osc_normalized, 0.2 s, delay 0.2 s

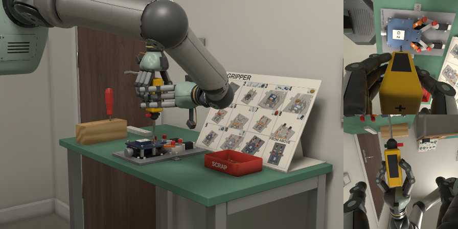R 476 -212 223, 5 99 -10, -100 5 0, 126, tips 0 -75 145, 23 102 129, 0 74 147, -23 102 129. L 499 -120 205, -2 1 -100, 100 -7 -2, 36, tips 0 27 144, 23 -25 146, 0 -26 146, -23 -22 146. Base. Camera -473 -1365 414, 63 76 -17, 77 -64 0

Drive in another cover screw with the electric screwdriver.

[0.000, 0.000, 0.000, 0.000, 0.000, 0.000, -1.00, 0.000, 0.000, 0.000, 0.000, 0.000, 0.000, 0.000, 0.000, 0.000, 0.000, 0.000, 0.000, 0.000, 0.000, 0.000, 0.000, 0.000, 0.000, 0.66, 0.000, 0.000, 0.000, 0.000, 0.000, 0.000, 0.000, 0.000, 0.000, 0.000, 0.000, 0.000, 0.000, 0.000, 0.000]
